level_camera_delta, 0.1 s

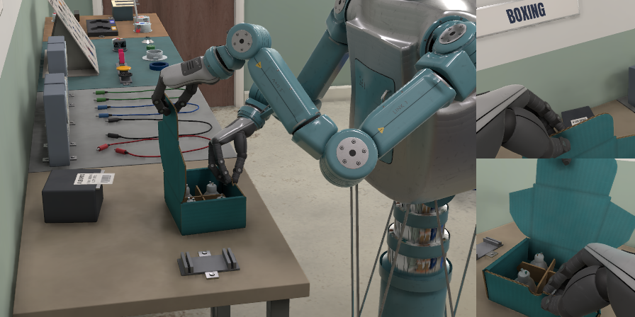R -16 656 1565, 7 84 -54, -97 -8 -24, 1, tips 15 38 124, 21 53 126, 4 54 125. L -131 470 1490, -26 86 44, 95 14 28, 5, tips 15 -37 125, 21 -58 125, 4 -56 125. Base. Camera 724, 0 36 93, 100 0 0

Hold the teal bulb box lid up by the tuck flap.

R500500500500500500499t501510497i499494498m501499499 L500500501500500502495t500495500i500505500m500505500 B500500500
